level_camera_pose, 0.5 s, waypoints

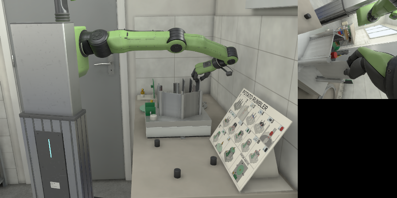R 258 337 1407, -12 75 65, -99 -11 -5, 0, tips 14 40 123, 23 52 125, 6 53 125, -10 43 55. Base. Camera 1360, -1 30 95, 100 2 0
R564584602488575565401489495000t500500500i500500500m500500500r500500500 B500500500

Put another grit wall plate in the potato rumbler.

R565596602487575565401488495000t508548465i493472484m497471478r500499500
